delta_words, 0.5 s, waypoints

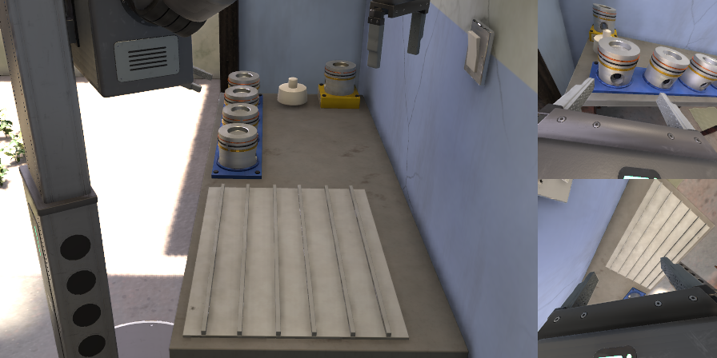R 225 292 1012, 0 100 0, -71 0 -71, 110. L -200 626 1814, 93 31 -19, -20 0 -98, 110. Base. Camera 700, 1 47 88, 100 -2 0

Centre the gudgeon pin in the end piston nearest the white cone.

done
